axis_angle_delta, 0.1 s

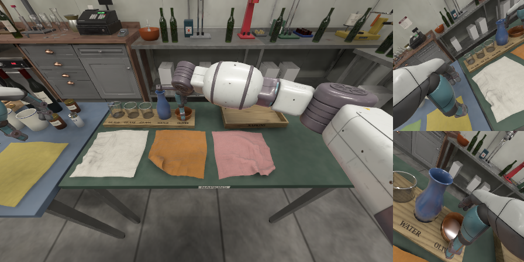R 834 71 884, 0 0 -100, 100 7 0, 119, tips 21 -13 152, 34 129 154, 9 130 155. L 564 530 1020, 0 0 -100, -100 0 0, 72, tips 22 -12 153, 34 -104 155, 9 -104 155. Base. Head 0 46. Camera 234 0 1333, 70 0 -72, 0 -100 0

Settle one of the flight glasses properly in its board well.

right position: 0.0 0.0 2.5; thumb: 0.0 0.0 0.0; index: 0.0 0.0 0.0; middle: 0.0 0.0 0.0
left position: 0.0 0.0 0.0; gripper: 7.2; thumb: 0.0 0.0 0.0; index: 0.0 -0.1 0.0
base: 0.0 0.0 0.0
